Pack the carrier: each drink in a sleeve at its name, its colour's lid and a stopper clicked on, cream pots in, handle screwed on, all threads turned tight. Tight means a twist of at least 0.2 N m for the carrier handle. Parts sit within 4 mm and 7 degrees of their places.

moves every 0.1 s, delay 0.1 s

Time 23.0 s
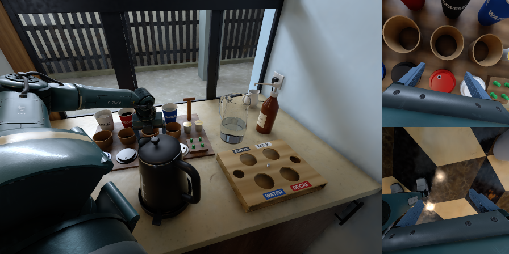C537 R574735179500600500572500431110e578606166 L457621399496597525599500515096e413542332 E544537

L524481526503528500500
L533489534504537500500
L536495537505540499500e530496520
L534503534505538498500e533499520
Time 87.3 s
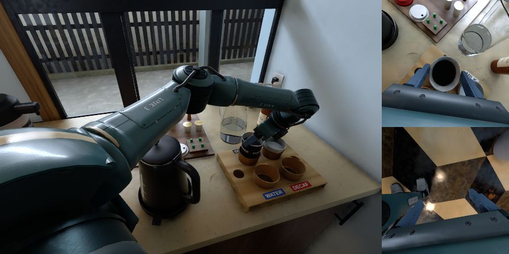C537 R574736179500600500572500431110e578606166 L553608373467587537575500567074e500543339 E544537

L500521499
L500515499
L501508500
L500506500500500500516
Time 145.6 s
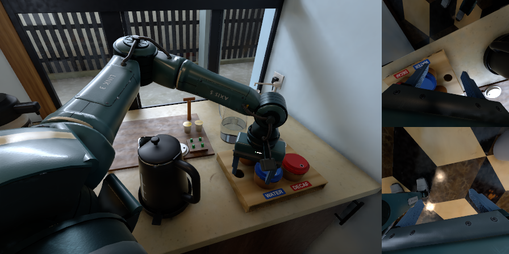C537 R574735179500600500572500431110e578606166 L539604330500600501407500538079e468528348 E544537

hold
hold
hold
B501499500
B505496500
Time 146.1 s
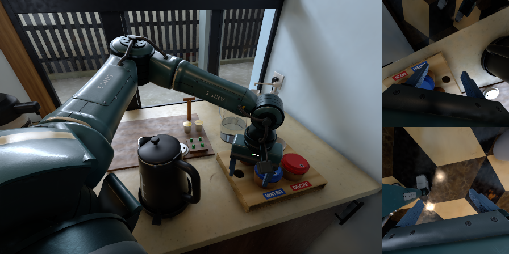C537 R574735179500600500572500431110e578606166 L538603329500600500407500538079e468528348 E544537

B511491501
B518487502
B523482502
B528478502
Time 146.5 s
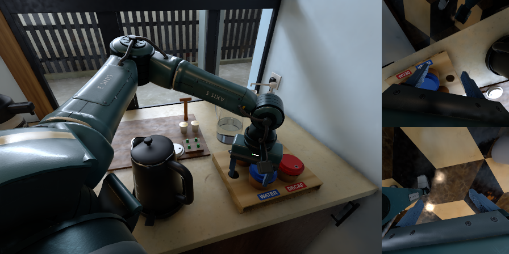C537 R574735179500600500572500431110e578606166 L538604329500600500407500538079e468528348 E544537

B533475502
B537472503
L500501501 B541468503
B544466503
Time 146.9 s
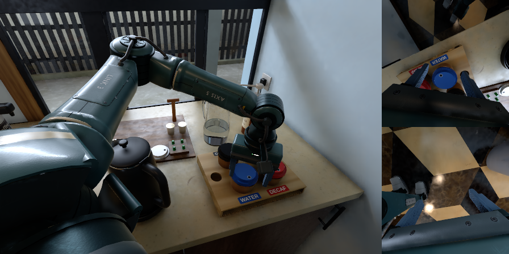C537 R574735179500600500572500431110e578606165 L538604329500600500407500538079e468528347 E544537

B547464503
B548462504
B549462504
B550462504
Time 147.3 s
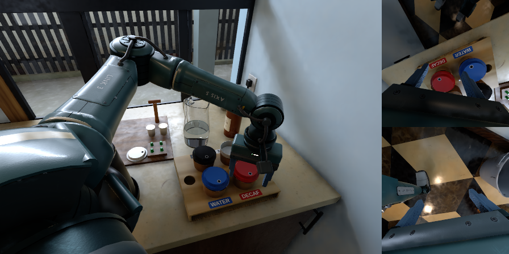C537 R574735179500600500572500431110e578606166 L538604329500600500407500538079e468528348 E544537

B550462503
B548463503
B546464503
B544466504
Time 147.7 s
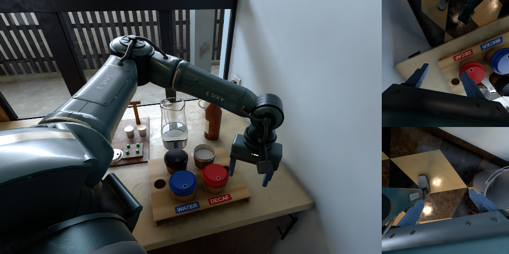C537 R574735179500600500572500431110e578606166 L538604329500600500407500538079e468528348 E544537

B541468503
B537471503
B532475502
B527479502
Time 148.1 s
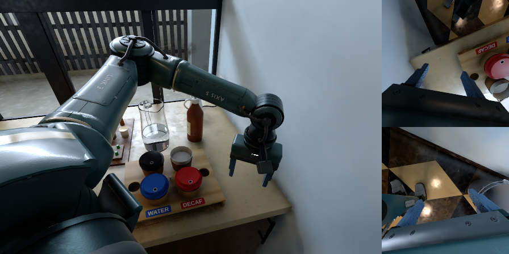C537 R574735179500600500572500431110e576606165 L538604329500600500407500538079e466528347 E544537

B522483502
B517487502
B511492501
B505496500
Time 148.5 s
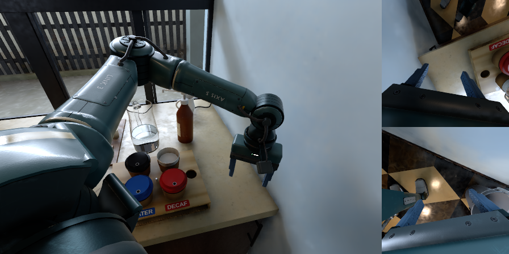C537 R573735179500600500572500431110e578606166 L538604329500600500407500538079e468528348 E544537

hold
hold
hold
hold
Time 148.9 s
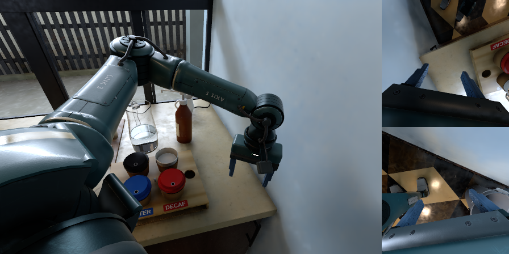C537 R574735179500600500572500431110e578606166 L538604329500600500407500538079e468528348 E544537

E501500
E515500
E542500
E572499
E590499
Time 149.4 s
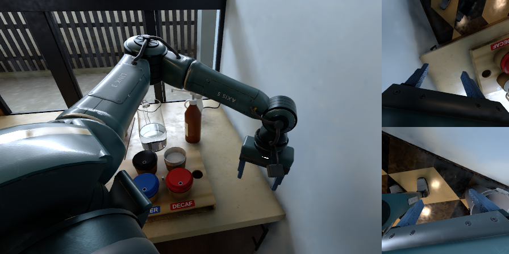C536 R566735169500600500562500422110e569606156 L552604323500600500413500550079e485528351 E552537

E587499
E562500
hold
hold
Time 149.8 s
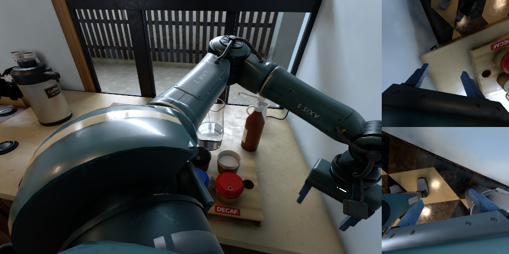C536 R546735152500600500536500407110e544606138 L577604303500600500432500573079e522528350 E569536

hold
hold
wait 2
L495500505500498500500
L488500511500495500500
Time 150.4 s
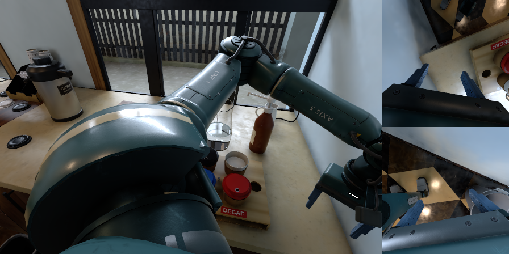C536 R545735152500600500535500406110e543606138 L578604303500600500433500574079e523528350 E570536

L479501520500490501500
L472501527500483501500
L467501531501472502500
L466501532501463503500
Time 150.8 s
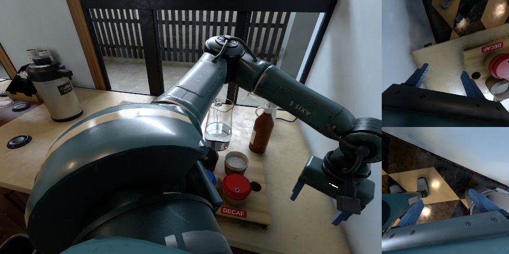C536 R545735151500600500535500406110e543606138 L567604313499600501416499554079e509530356 E570536

L467501531501458503500e458502512
L468501530502457502500
L469501529503457503500
L469501529503457503500
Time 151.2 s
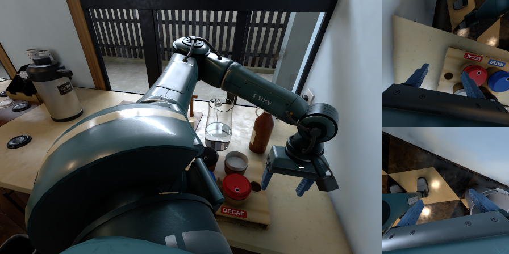C536 R545735151500600500535500406110e543606138 L555604324495600501400495503079e492532360 E570536

L469501529503457503500
L469501529504457502500
L470500529504458502500
L470500529504458502500
